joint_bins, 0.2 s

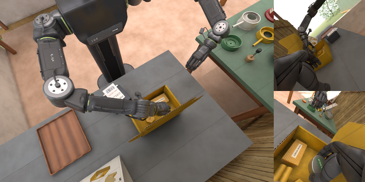R joints 90 16 -107 73 113 -40 -29, 565 43 101, -1 -1 -100, 26 97 -1, 46, tips 12 9 105, 18 66 105, 3 69 106, -10 65 102, -23 63 92. L joints 59 80 -70 95 136 -62 -80, 450 325 137, 6 -25 -97, -22 94 -26, 52, tips 12 -7 104, 18 -72 105, 3 -72 105, -11 -72 102, -23 -74 92. Torso joints 708. Base. Camera 683 -113 800, -35 15 -92, 51 86 -6

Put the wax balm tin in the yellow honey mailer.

108 112 125 105 126 138 117 99 129 127 128 128 128 128 128 128 128 128 128 128 128 128 128 127 128 128 128 128 129 127 166 128 128 128 128 128 128 128 128 128 128 128 128 128 128 128 130 128 128 128
